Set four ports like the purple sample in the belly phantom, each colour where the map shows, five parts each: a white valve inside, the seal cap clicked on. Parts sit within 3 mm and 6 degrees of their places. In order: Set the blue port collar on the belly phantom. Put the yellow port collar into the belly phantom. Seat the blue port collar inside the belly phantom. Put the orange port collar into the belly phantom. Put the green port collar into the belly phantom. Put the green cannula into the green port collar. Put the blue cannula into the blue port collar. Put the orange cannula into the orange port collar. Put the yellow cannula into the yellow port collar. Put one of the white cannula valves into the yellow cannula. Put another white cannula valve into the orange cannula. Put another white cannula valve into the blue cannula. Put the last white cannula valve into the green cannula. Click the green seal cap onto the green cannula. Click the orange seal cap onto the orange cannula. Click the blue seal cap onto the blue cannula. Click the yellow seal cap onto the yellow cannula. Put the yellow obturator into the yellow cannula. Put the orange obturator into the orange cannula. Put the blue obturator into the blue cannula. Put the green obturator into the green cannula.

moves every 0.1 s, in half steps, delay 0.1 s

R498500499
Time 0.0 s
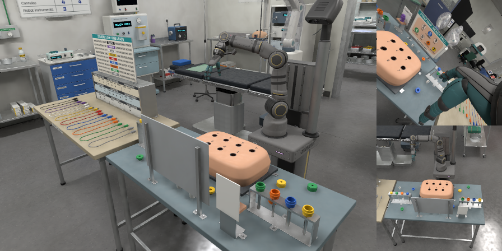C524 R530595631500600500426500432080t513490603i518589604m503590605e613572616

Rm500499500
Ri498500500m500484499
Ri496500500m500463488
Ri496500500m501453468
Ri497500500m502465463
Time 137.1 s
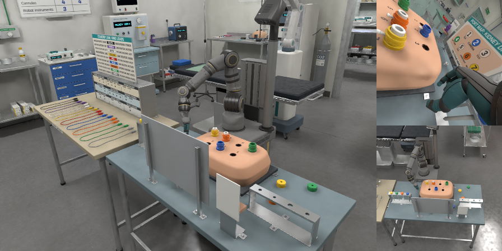C524 R489660586501600500494500400025t513513604i513565605m506537562e550572632

R392576542500536503500
R416568533500526503500
R441558523500516503500
R466546512
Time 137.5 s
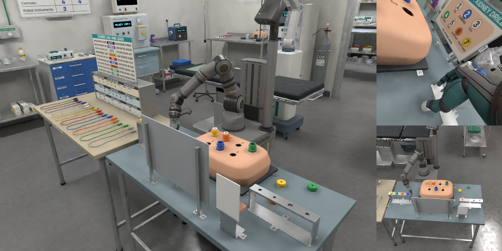C524 R472672593501600500474501404025t513513604i513565605m506537562e538578618

R484534505
R494524501
R498514499
R500508500
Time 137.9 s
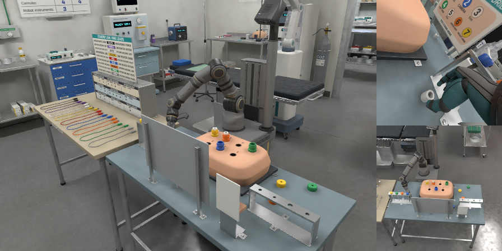C524 R468678594500600500470500404025t513513604i513565605m506537562e533581614

hold
R500502500
hold
hold
hold
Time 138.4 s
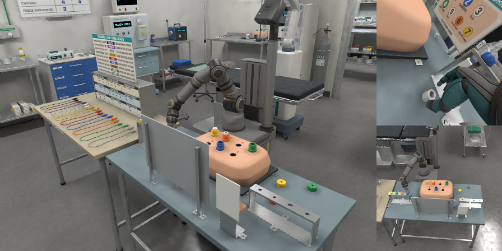C524 R468679594500600500470500405025t513513604i513565605m506537562e533582614

R497512500t500503500i500498500
R496522502t500505500i500495500
R496528502t500505500
R499524502t500504500i500496500
R500516500t500504500i500496500
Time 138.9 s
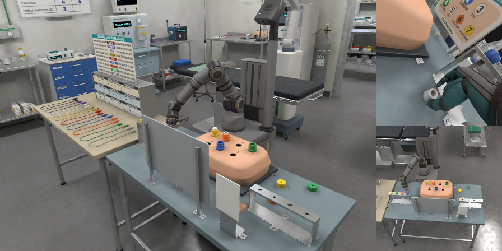C524 R468682594500600500470500404019t513517604i513561605m506537562e531583613

Rt500504500i500496500
Rt500504500i500496500
Rt500504500i500496500
Rt500504500i500496500
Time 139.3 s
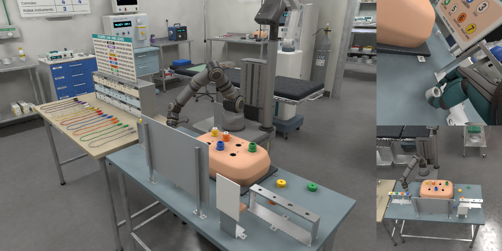C524 R468684594500600500470500405012t513522604i513556605m506537562e530584612

Rt500499500i500498500
R500494500t500503499i500497499
R500486500t500507498i501493498m500500498e508496499
R499466502t501511497i502490497m500500497e518488506
R500444500e531478515
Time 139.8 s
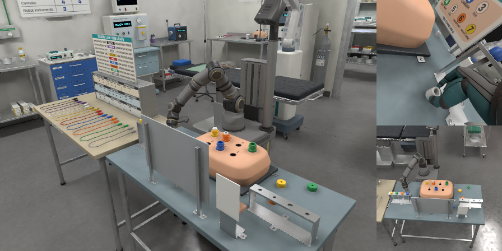C524 R468683594500600500470500405010t513523604i513554605m506537561e530583612

R508412493500496500500t501511497m500500497e550464534
R520388483500494500500t501510498e566456549
R544382463500490500500m500500497
R567390445500488500500
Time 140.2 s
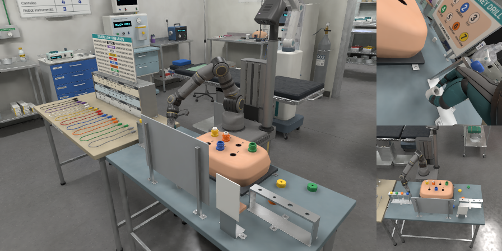C524 R470670593500600500472500404009t513524604i514554605m506537558e537579616

R589410429498488499500
R602426419498488499500m500500498
R609440412498488499500
R613448407500486500500
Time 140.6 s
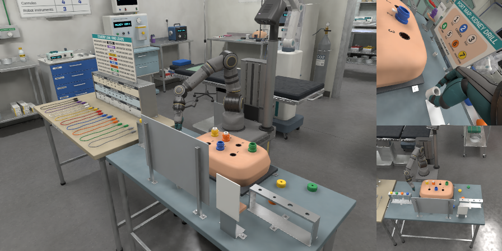C524 R483656582500600500478500402009t513524604i514554605m506537555e550573629

R614454405500486500500m500501498
R617456405500486500500
R617456405498488499500
R617456405498488499500
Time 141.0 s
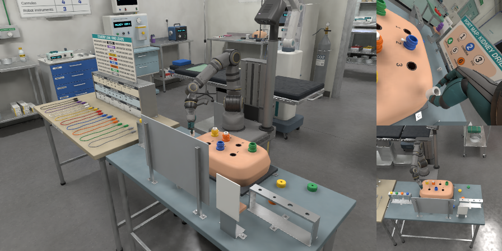C524 R500649567499600501485500401010t513524604i514554605m506538553e555572641

R617456405500488497500
R617458405498488499500
R613462410498488499500
R604470415498490499500
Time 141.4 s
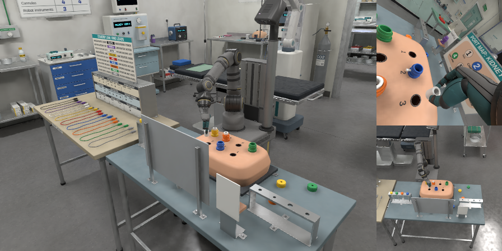C524 R518642553499600501491500400010t513524604i514554605m506538553e557572642

R580488435
R555508456
R529522477
R512524491500498500500
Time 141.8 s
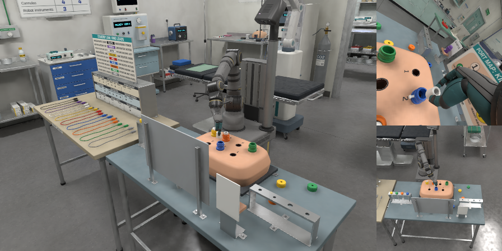C524 R530641542500600500495500400010t513524604i514554605m506538553e558571638

R502520497
R498514499t502510497
hold
R497504500498500499500
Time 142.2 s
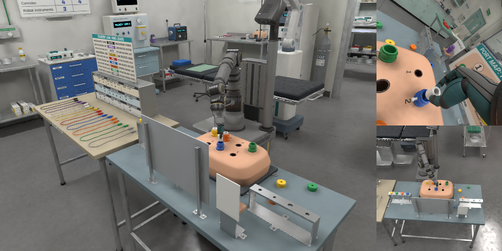C524 R531644542500600500496500400010t513524604i514554605m506538553e557571636

R499502502
R499502502
hold
hold
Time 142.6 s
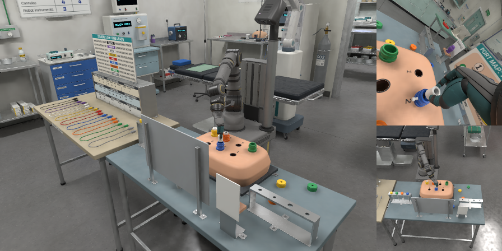C524 R531644542500600500496500400010t514524604i514554605m506538553e557571636

hold
R497502500
R499506502
R498510503
R499514502
R497514500
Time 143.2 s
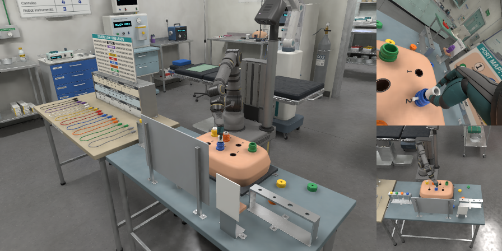C524 R531645542500600500495500400010t514524604i514554605m506538553e557571636

R497516500
R497514500
R499516502
R500516500
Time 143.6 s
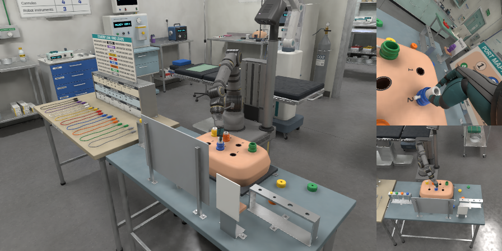C524 R531647542500600500495500400010t514524604i514554605m506538553e557571636

R500516500
R498516499
R497514500
R497512500
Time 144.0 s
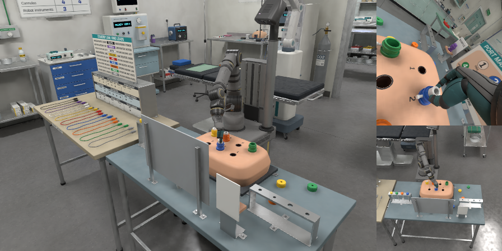C524 R531650542500600500495500400010t514524604i514554605m506538553e557571634

hold
R499500502
hold
hold
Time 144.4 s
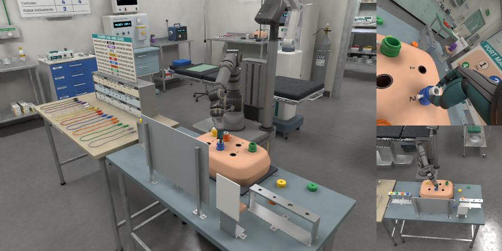C524 R531650542500600499495499400010t514524604i514554605m506538553e557571634

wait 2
R498500499
Rt500505499i500495499
R497498500t500501500i500499500
Rt500499500i500501500
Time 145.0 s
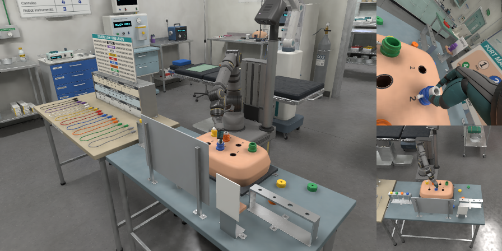C524 R531650542500600500496500400010t514524604i513555605m506538553e557571634

Rt500498500i500502500
R499492502t500498500i500502500
R500484500t500497500i500503500
R497470498t500492500i500507500m500499503
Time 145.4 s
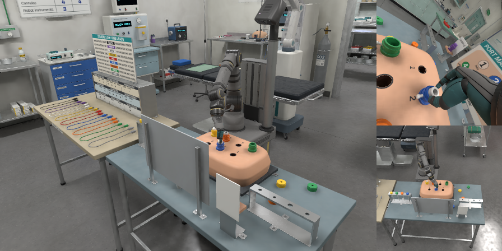C524 R531650542500600500495500400013t513521604i513557605m506538553e557571634

R490456493500502500500i500507500m500500505
R470464480500504500500m500500505
R444492461500508500500i500503500m499500505
R420526444500512500500t499498500m499499504
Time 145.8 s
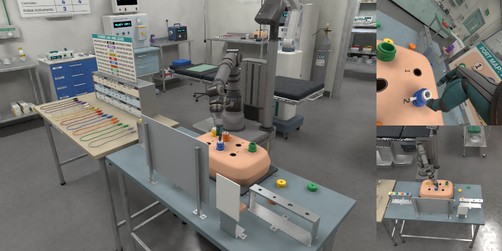C524 R529644541500600500494500400024t513514604i513564605m506538558e557571635

R405552430500514500500m500499504
R397564424500516500500
R394570425500516500500
R394574425500518500500
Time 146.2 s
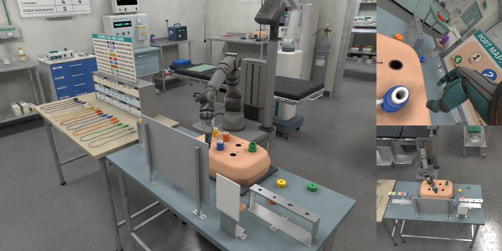C524 R515651530500600500487501401025t513513604i513565605m505536562e554574621

R394574425499518502500
R395576423499518502500
R395574423499518502500
R400572427497516500500
